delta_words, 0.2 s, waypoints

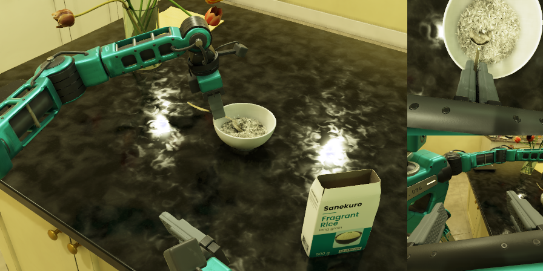R -72 410 323, -60 24 77, 71 -28 64, 94. L 34 627 925, 24 97 5, 18 1 -98, 8. Camera 716, 0 60 80, 100 0 0

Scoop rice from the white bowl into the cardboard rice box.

R right 0 L right 10 up 1 away 2 tipaway 1 tipright 2 close 8
